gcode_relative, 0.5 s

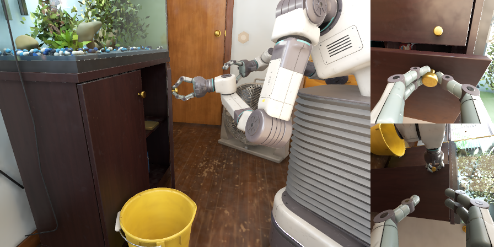R 640 117 701, 10 97 -21, 3 20 98, 50, tips 0 -34 146, 12 33 147, -12 33 147. L 627 428 654, 64 76 -14, 9 11 99, 11, tips 0 13 142, 12 -12 144, -12 -18 147. Camera -270 887 852, 82 -46 -34, -50 -87 -1

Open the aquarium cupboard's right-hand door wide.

T1 G91 G1 X0.0 Y0.2 Z0.0 A0.0 B0.0 C0.0 S49.9
T2 G91 G1 X-15.3 Y-43.3 Z-0.1 A-0.2 B-0.1 C5.4 S0.0
T2 M100 (thumb) 0.0 14.1 6.3
T2 M100 (index) 0.0 -8.6 3.2
T2 M100 (middle) 0.0 -18.4 7.9
